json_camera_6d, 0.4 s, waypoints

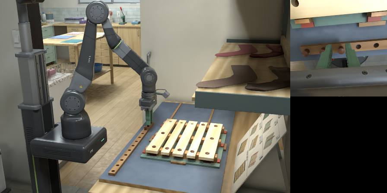R 21 120 1637, 2 95 30, -30 30 -91, 27. Base. Camera 685, -2 -95 -30
{"arm": {"position": [0.021, 0.120, 1.637], "rotation": [0.953, 0.073, -0.295, -0.303, 0.295, -0.906], "gripper": 0.027}, "base": [0.000, 0.000, 0.000]}

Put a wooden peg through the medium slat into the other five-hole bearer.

{"arm": {"position": [0.001, 0.125, 1.640], "rotation": [0.953, 0.077, -0.293, -0.303, 0.294, -0.907], "gripper": 0.027}, "base": [0.000, 0.000, 0.000]}
